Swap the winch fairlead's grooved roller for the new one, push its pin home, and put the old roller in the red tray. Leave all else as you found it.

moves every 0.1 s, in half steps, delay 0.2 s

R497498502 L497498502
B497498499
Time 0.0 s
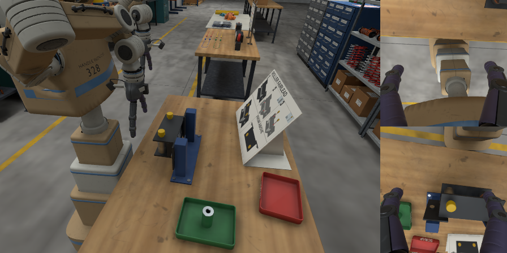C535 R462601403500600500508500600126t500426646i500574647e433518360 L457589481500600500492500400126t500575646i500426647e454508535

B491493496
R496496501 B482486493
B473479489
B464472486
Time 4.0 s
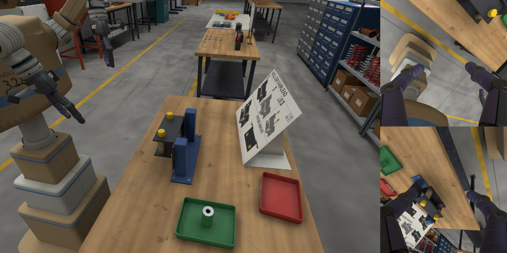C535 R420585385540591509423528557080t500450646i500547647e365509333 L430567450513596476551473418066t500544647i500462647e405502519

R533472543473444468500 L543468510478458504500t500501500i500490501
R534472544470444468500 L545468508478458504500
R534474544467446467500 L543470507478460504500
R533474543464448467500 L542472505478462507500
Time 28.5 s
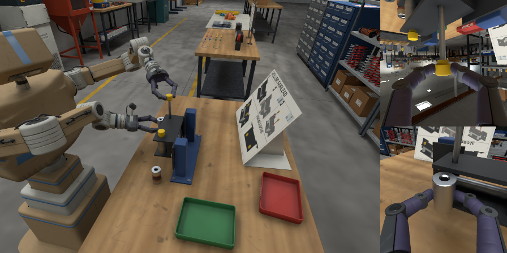C535 R475631439595524521522498402027t500478645i500522646e401593371 L484596439547541422586499551018t500517645i500482646e427594533

R518494494501500504500
R521494494
R521496494501500502500
R518496494
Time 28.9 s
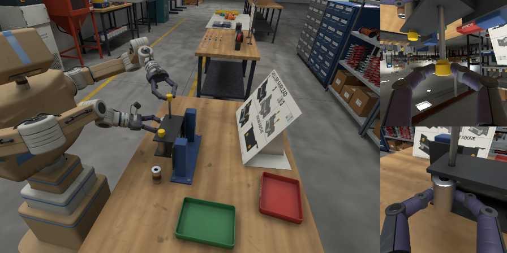C535 R478631439594528521522500402027t500478645i500522646e401593370 L485596439547541422586499551018t500517645i500482646e427594533

R515496493
R511496494
R508496497
hold
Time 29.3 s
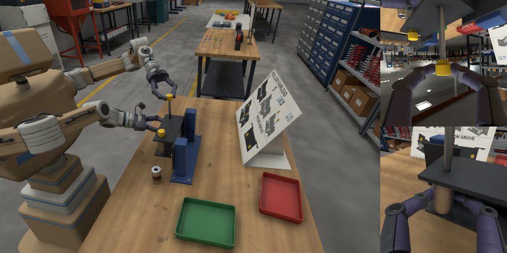C535 R483631438593529521522500402027t500478645i500522646e401592370 L484596439547541422586499551018t500517645i500482646e427594533

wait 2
R497498500t500514495i500479492
R497500500t500501500i500499500
Rt500498500i500502500
R498498497t500496500i500503500
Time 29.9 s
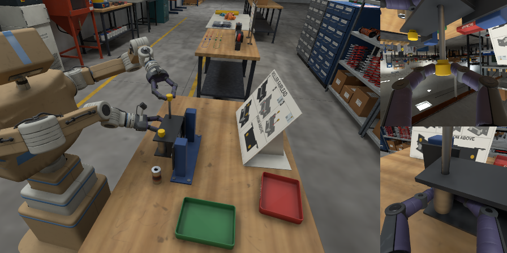C535 R484631438594528521522500402028t500478645i500522646e401592370 L484596439547541422586499551018t500517645i500482646e427594533

R496496498t500489500i500510500
R493496498t500477500i500523500
R484496495t500483500i500518500
R471496492
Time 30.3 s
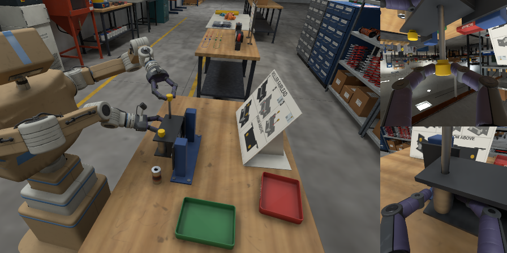C535 R483631438593528521522501402043t500470646i500529646e401592370 L485596439547541422586500551018t500517645i500482646e427594533

R449496486i500503500
R433494476
R432494449500504500500 L496500498
R444496422500506500500 L496502498
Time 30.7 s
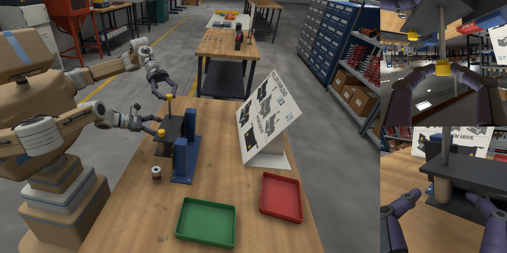C535 R476631436593528522522501403072t500456646i500544647e400592368 L485596439547541421586499551018t500517645i500482646e427594533

R455498400500508500500 L499504498
R464498391500510500500 L499506498
R466498385499512498500 L497508500
R467498386497512500500 L496506501
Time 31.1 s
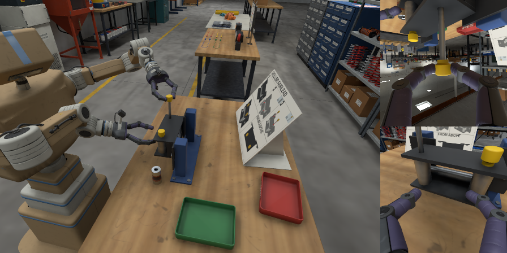C535 R466631419594528518519501402072t500456646i500544647e399592355 L485597439547541421586499551018t500517645i500482646e427595534

R467500386498510501500 L497504500
R469508392500510500500 L497504500
R479530408
R490546435
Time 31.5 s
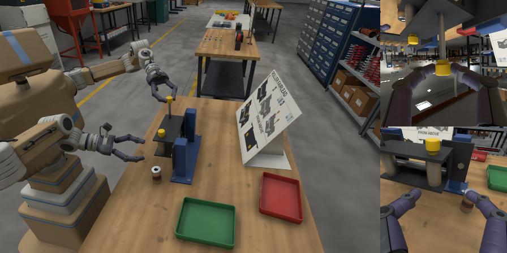C535 R460631396595528512512500401072t500456646i500544647e392592338 L485599439547540421586500551018t500517645i500482646e427596534

R497542457500502500500
R498528474
R498510491
hold
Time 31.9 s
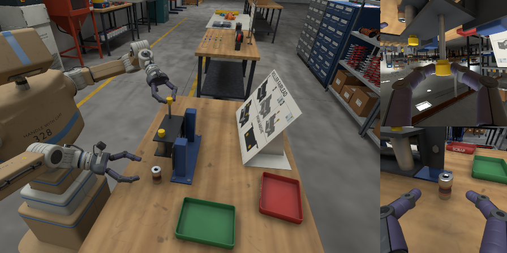C535 R459640383596528509509500400072t500456646i500544647e381602321 L484600439547541422586499551018t500517645i500482646e427596535

hold
R497496502500500500500
hold
R502500503t500505501i500495500 L497502500
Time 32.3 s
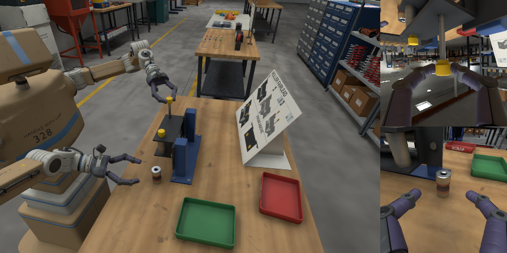C535 R459641382596528509510500400072t500456646i500544647e379605318 L484600439547541422586499551018t500517645i500482646e427596534

R512506503 L497510500
R526516505t500505500i500495500 L497524500
R542524505t500505500i500495500 L497536500
R548524506t500505500i500495500 L497542500
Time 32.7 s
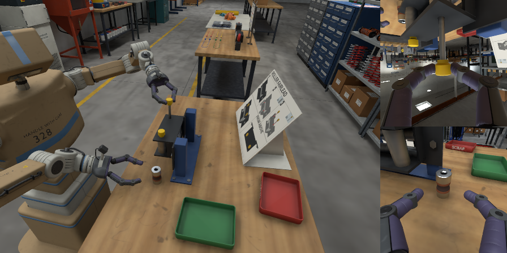C535 R461642382596528509509500400064t500460646i500540647e379606318 L484601439547541422586499551018t500517645i500482646e427597535

R545518506t500505500i500495500e523500520 L498546501
R535510506t500505500i500495500e522488521 L498548501
R528504504t500505500i500495500 L498558501
R520502502t500505500i500495500 L500552500
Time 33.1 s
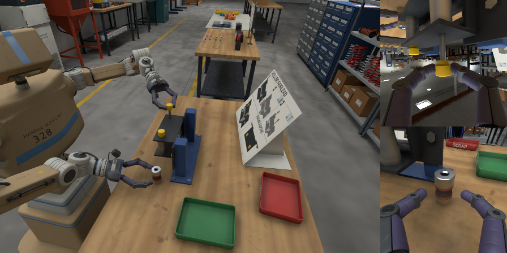C535 R470647383596528509509500400053t500466646i500535647e383608322 L484608439547539421586499551018t500517645i500482646e427602537

Rt500506500i500495500 L497544500
Rt500506500i500494500 L497534500
Rt500506500i500494500 L497530500
Rt500506500i500494500 L498524501
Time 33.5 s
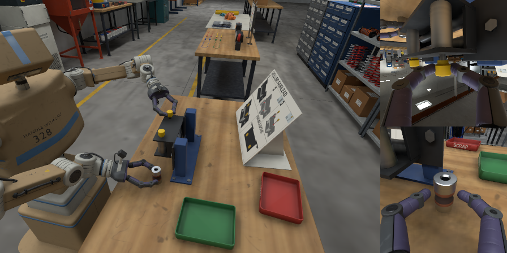C535 R474648384596528509509500400041t500472646i500530647e385607324 L484615439547539421586499551018t500517645i500482646e427607538

Rt500506500i500494500
Rt500501500i500499500
Rt500511496i500484495
Rt500521491i500469487
Rt500528486i500460479
hold
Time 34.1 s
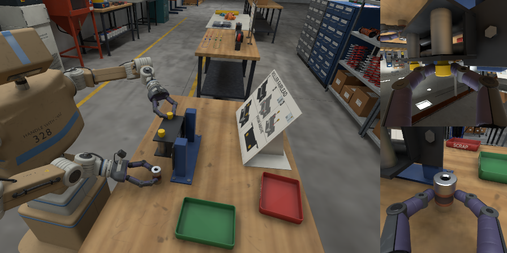C535 R474648384596528509509500400028t500478646i500524647e385607324 L484617439547539421586499551018t500517645i500482646e426609539

Rt500528487i500460479
Rt500527487
R501498502
hold
hold
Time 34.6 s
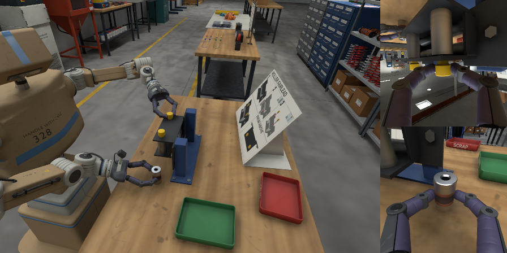C535 R474648384596528509509500400026t500480645i500523646e385607324 L484617439547539421586499551018t500517645i500482646e426609539

hold
R500486500 L499508498
R500470500 L499504498
R499446498 L497498500
R497432500 L497494500
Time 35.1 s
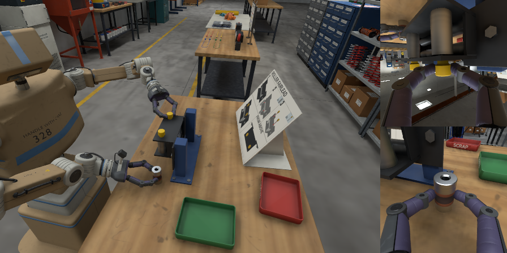C535 R474648384596528509509500400026t500480645i500523646e385607324 L484617439547539421586499551018t500517645i500482646e426609539

R496436501
R497454502
R497476500
hold
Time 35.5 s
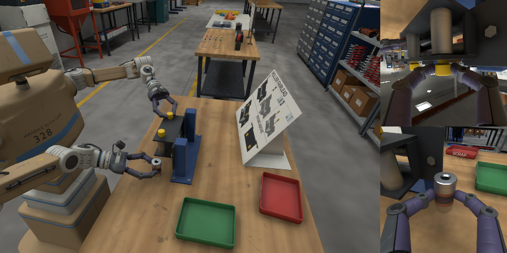C535 R474637384596528509510500400026t500480645i500523646e384602324 L484617439547541422586500551018t500517645i500482646e427608538

hold
hold
hold
hold
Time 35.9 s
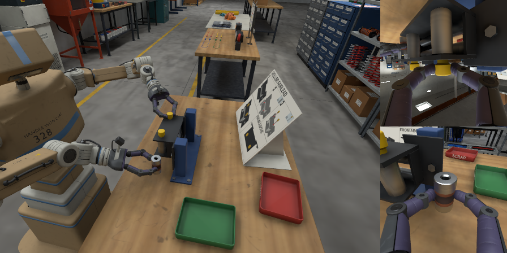C535 R474634384596528509509500400026t500480645i500523646e384600324 L484617439547541422586499551018t500517645i500482646e427608538

R496496501
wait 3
R504496495 Lt500486495i500521492
R515496486500502500500 L497498500t500501500i500501500
R532500473500504500500 Lt500502500i500498500
R546502462500504500500 L499496498t500504500i500496500
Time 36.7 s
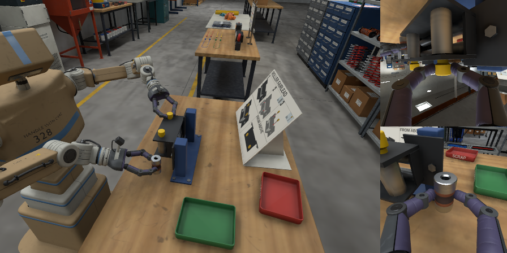C535 R474634384596528509509500400026t500480645i500523646e384600324 L484617439547541422586499551019t500517645i500482646e427608538

R562500446500506500500 L497496500t500510500i500490500
R573496438500506497500 L495496504t500519500i500480500
R578496437500508497500 L491492512t500516500i500484500
R578496434500508500500 L486486518i500491500
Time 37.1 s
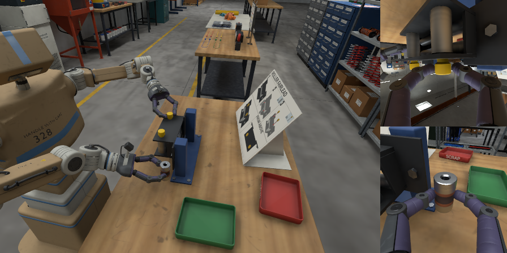C535 R484635376596528506506500400026t500480645i500523646e384602324 L484617439547540421586499551029t500523646i500477646e427608538

R578496434500508500500 L477472533
R576496435499508498500e532500544 L466460547501500502500e481476538
R569496442499506498500e535494551 L445454556505500504500
R554490453500506497500e532494551 L426456555509502505500
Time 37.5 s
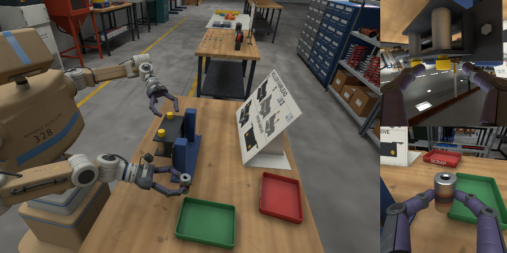C535 R502636363596528501501500400026t500480645i500523646e388603328 L482614443547540422586499551059t500538646i500462646e425607542

R537492466 L410466547516502511500
R524492479 L398470539520502512500
R507496489500502500500 L395478534523500513500e477440510
L396478535523500513500e464426515
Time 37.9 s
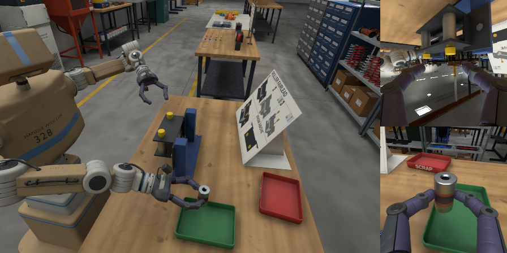C535 R514635353596528497497500400026t500480645i500523646e394602337 L469606453545546424586500551060t500539646i500462647e419599550

L405480531523500513500e463426511
L420484527520502512500e465438507
L441488518515502509500e472456504
R497496500 L461492512509502505500e481472502
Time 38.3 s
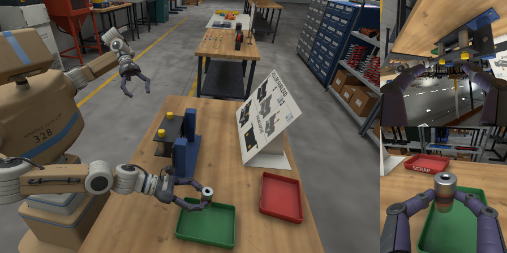C535 R516635352596528497496500400026t500480645i500523646e394603339 L448603460542560432586499552060t500539646i500462647e412586554

L481496505
L491498502502500503500
L497498500
hold
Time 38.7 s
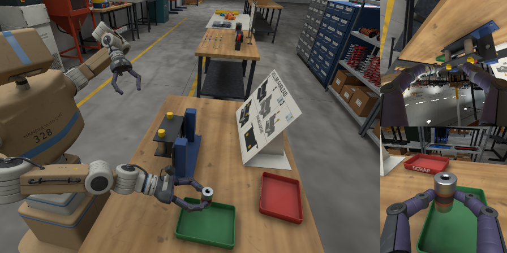C535 R516635352596528497496500400026t500480645i500523646e394603339 L440602463539566436586499551060t500539646i500462647e407580555

hold
B504500501
B510500503
B518501506
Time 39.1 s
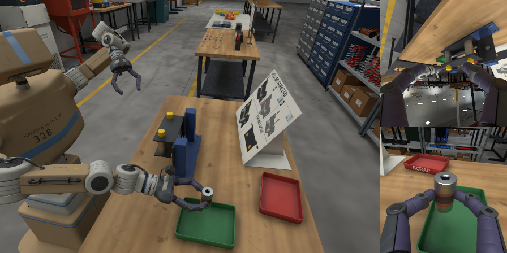C535 R516636352596528497496500400026t500480645i500523646e394603339 L440602463538567436586500551060t500539646i500462647e407579555

B525501508
B531501510
B536501511
B540501513
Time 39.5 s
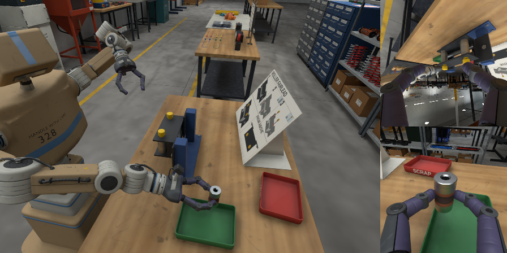C535 R524636353596528498498500400026t500480645i500523646e403603339 L446602464539567437585500553060t500539646i500462647e412579554

B544502514
B545502514
B545502514
B543501513
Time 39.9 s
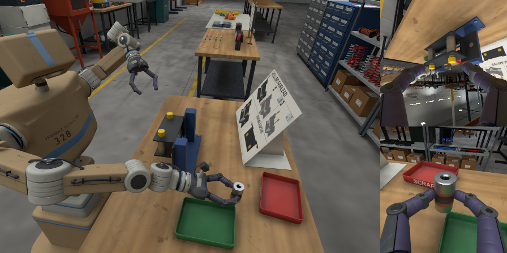C535 R542636357596528501501501400026t500480645i500523646e422603338 L461602465542567438583500556060t500539646i500462647e424579554

B541501513
B535501511
B530501509
B524501507
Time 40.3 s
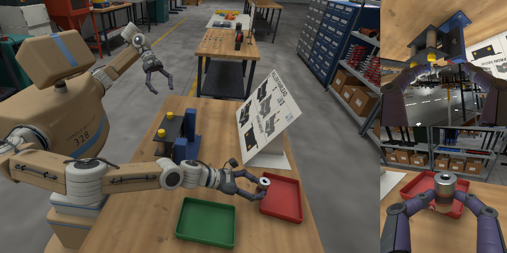C535 R563636362596528505505500400026t500480645i500523646e443603339 L478602467544567440581500559060t500539646i500462647e437579555

B516501505
B508500503
hold
hold
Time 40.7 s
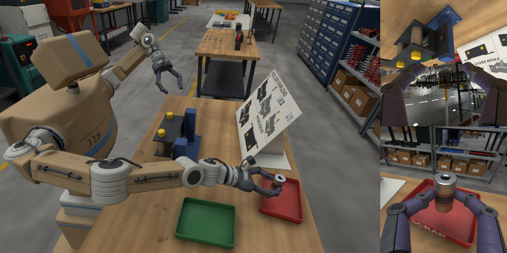C535 R575636366596528507507500400026t500480645i500523646e456603339 L487602468545567441580500560060t500539646i500462647e444579555

hold
hold
R500504500
R501510502
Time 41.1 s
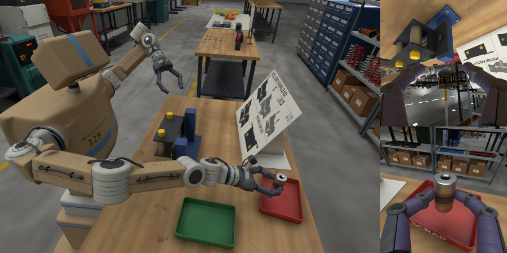C535 R575635366596528507508500400026t500480645i500523646e456603339 L488602468545567441580500561060t500539646i500462647e445579555

R505526504
R508536504
R507540502
R501530502499500498500
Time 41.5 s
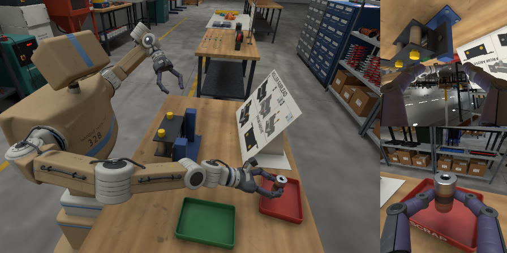C535 R577638366596528507508500400026t500480645i500523646e457605341 L488602468545567441580500561060t500539646i500462647e445579555

R497520500
R496514501
hold
hold
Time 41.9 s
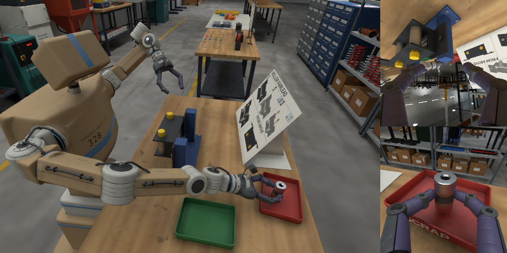C535 R578646366596528507508500400026t500480645i500523646e458610344 L488602468545567441580500561060t500539646i500462647e445579555

hold
R497502500t500514495i500478491
Rt500499500i500499500
Rt500498500i500502500
R496500498t500496500i500504500
